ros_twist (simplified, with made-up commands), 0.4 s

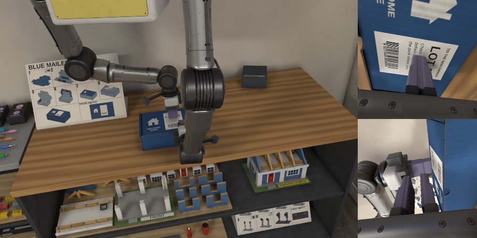R 61 -159 125, 96 29 -6, -5 -2 -100, 13. L 163 -94 98, 0 0 -100, 96 28 0, 0. Base. Camera -866 -370 824, 79 19 -58, 18 -98 -9

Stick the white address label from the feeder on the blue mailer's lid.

right_twist: {linear: {x: 0.000, y: -0.004, z: 0.003}, angular: {x: 0.00, y: 0.00, z: 0.00}}
right_gripper: {position: 0.013}
left_twist: {linear: {x: -0.007, y: -0.001, z: -0.026}, angular: {x: 0.00, y: 0.00, z: 0.00}}
left_gripper: {position: 0.000}
cmd_vel: {linear: {x: 0.000, y: 0.000}, angular: {z: 0.000}}
